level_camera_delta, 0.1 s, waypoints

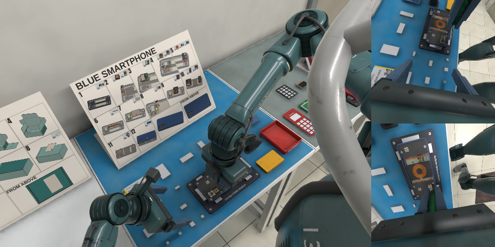R 54 642 356, -1 100 0, 61 1 -79, 12. L -75 659 301, 52 76 38, 59 0 -81, 100. Base. Camera 1525, -5 75 66, 100 7 0

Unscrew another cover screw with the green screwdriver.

R502502501500442499488 L500499499501501500500 B500500500
